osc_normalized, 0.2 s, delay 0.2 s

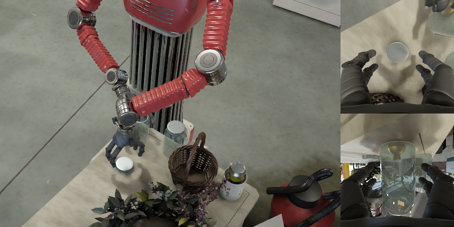R 415 169 825, 46 80 -38, -87 50 0, 104, tips 18 -60 146, 18 60 146, -18 60 146, -18 -60 147. L 562 214 824, 1 0 -100, -90 43 -1, 94, tips 19 55 147, 18 -55 147, -18 -55 147, -18 55 146. Camera 1496 862 2237, -62 -32 -71, -54 84 9

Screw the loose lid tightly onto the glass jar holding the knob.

[-0.001, 0.005, 0.000, 0.000, 0.000, 0.000, -0.66, 0.000, 0.000, 0.000, 0.000, 0.000, 0.000, 0.000, 0.000, 0.000, 0.000, 0.000, 0.000, -0.004, -0.002, -0.004, 0.000, 0.000, 0.000, -0.50, 0.000, 0.000, 0.000, 0.000, 0.000, 0.000, 0.000, 0.000, 0.000, 0.000, 0.000, 0.000]
